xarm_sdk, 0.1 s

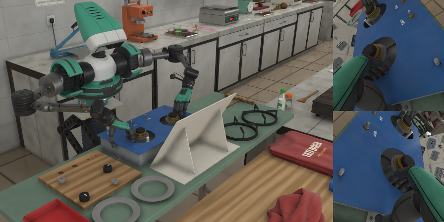R 465 -215 69, 3 1 -100, 19 98 1, 61, tips 15 9 124, 21 86 125, 4 83 125, -12 88 122, -27 83 109. L 457 205 70, 3 1 -100, -24 97 0, 60, tips 15 -8 125, 21 -84 126, 3 -82 125, -12 -88 121, -27 -80 109. Base. Camera 1629 -1187 872, -62 68 -40, 74 67 0
right.set_servo_cartesian([465.5, -215.2, 69.3, 179.4, 1.4, 169.1])
right.set_gripper_position(536)
right.move_thumb(15.1, 8.9, 124.3)
right.move_index(21.3, 86.2, 125.4)
right.move_middle(4.4, 82.7, 125.2)
right.move_ring(-12.4, 88.3, 121.7)
right.move_little(-27.4, 82.6, 108.9)
left.set_servo_cartesian([457.2, 204.6, 69.9, -179.9, 1.6, -166.2])
left.set_gripper_position(533)
left.move_thumb(15.0, -7.6, 124.5)
left.move_index(21.3, -83.8, 125.8)
left.move_middle(3.4, -81.9, 125.4)
left.move_ring(-11.8, -87.7, 121.5)
left.move_little(-27.2, -80.1, 109.1)
base.move(0.0, 0.0, 0.0)

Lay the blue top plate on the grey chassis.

right.set_servo_cartesian([464.7, -215.2, 77.0, 179.4, 1.4, 169.0])
right.set_gripper_position(652)
right.move_thumb(15.1, 2.9, 124.3)
right.move_index(21.3, 93.2, 125.5)
right.move_middle(4.4, 92.7, 125.2)
right.move_ring(-12.4, 96.3, 121.7)
right.move_little(-27.4, 93.6, 107.9)
left.set_servo_cartesian([456.4, 204.6, 76.5, -179.9, 1.6, -166.2])
left.set_gripper_position(657)
left.move_thumb(15.0, -1.6, 124.5)
left.move_index(21.3, -92.8, 125.8)
left.move_middle(3.4, -92.8, 125.4)
left.move_ring(-12.8, -96.7, 121.5)
left.move_little(-27.1, -91.1, 108.1)
base.move(0.0, 0.1, 0.0)
